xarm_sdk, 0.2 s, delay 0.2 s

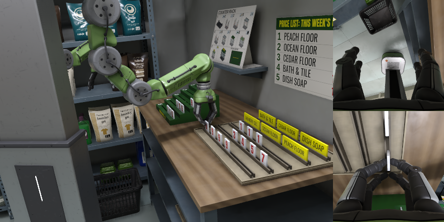R 313 -513 64, 0 0 -100, -40 92 0, 4, tips 19 -9 147, 18 10 148, -18 8 147, -18 -9 146. L 639 102 167, 0 0 -100, 0 -100 0, 126, tips 18 74 147, 18 -74 147, -18 -74 147, -18 74 147. Base. Camera -852 -596 503, 93 20 -31, 18 -98 -9
right.set_servo_cartesian([313.0, -513.3, 63.6, 179.8, -0.1, -156.4])
right.set_gripper_position(24)
right.move_thumb(18.5, -9.4, 147.3)
right.move_index(18.4, 10.2, 147.6)
right.move_middle(-18.4, 8.1, 146.5)
right.move_ring(-18.4, -8.7, 146.3)
left.set_servo_cartesian([638.9, 102.2, 167.2, -179.9, 0.1, 0.0])
left.set_gripper_position(850)
left.move_thumb(18.4, 74.0, 146.6)
left.move_index(18.4, -74.1, 146.5)
left.move_middle(-18.4, -74.1, 146.5)
left.move_ring(-18.4, 74.1, 146.5)
base.move(0.0, 0.0, 0.0)

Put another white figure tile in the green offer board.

right.set_servo_cartesian([313.1, -513.9, 66.4, 179.7, 0.0, -156.4])
right.set_gripper_position(0)
right.move_thumb(18.5, -1.6, 143.9)
right.move_index(18.4, -1.5, 142.4)
right.move_middle(-18.4, -2.0, 142.4)
right.move_ring(-18.4, 0.8, 142.3)
left.set_servo_cartesian([639.1, 102.0, 167.1, -179.9, 0.0, 0.0])
base.move(0.1, 0.0, 0.0)
